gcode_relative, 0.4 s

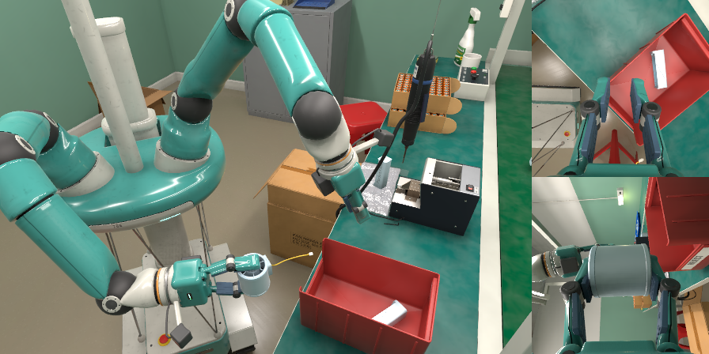R 581 210 199, 20 98 2, -2 2 -100, 52. L 535 433 237, 3 38 -92, 100 1 4, 23. Camera 950 140 696, -76 22 -61, 31 95 -5

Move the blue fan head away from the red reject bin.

T1 G91 G1 X-38.0 Y-57.6 Z-3.2 A2.6 B0.3 C0.9 S42.7
T2 G91 G1 X-106.5 Y9.4 Z-9.8 A-6.6 B-6.2 C23.2 S41.7
